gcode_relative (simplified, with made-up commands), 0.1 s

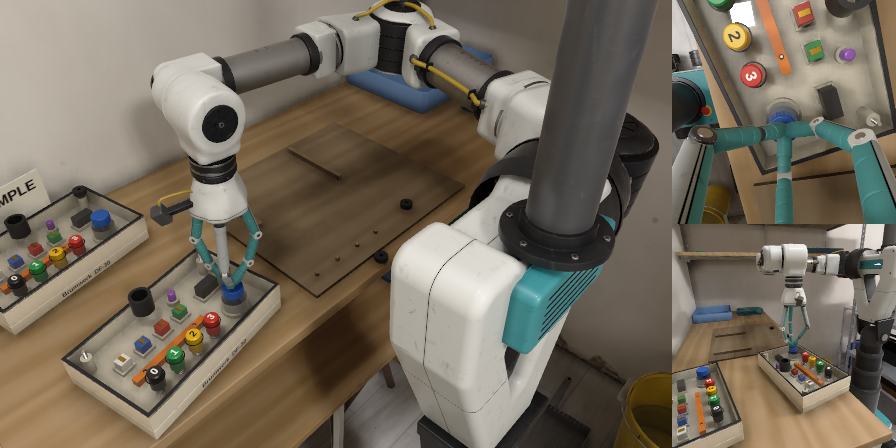R 420 46 83, 1 0 -100, 79 -61 1, 0, tips 0 -2 198, 3 4 198, -5 3 198. Base. Camera -127 376 711, 54 -55 -64, -71 -70 0

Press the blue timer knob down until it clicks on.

G91 G1 X-0.4 Y-0.3 Z2.3 A0.0 B0.0 C0.0 S48.9
